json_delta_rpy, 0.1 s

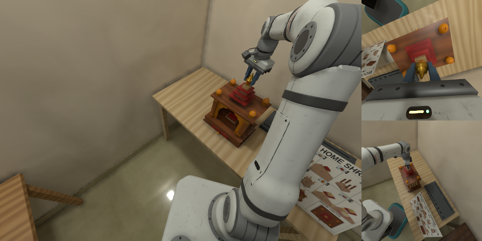R 623 -6 383, 0 0 -100, 74 67 0, 32. Base. Camera -5 169 819, 57 15 -81, 26 -97 0

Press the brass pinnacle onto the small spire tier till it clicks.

{"arm": {"position": {"x": 0.5, "y": 0.2, "z": -2.1}, "grip": 0.00}}
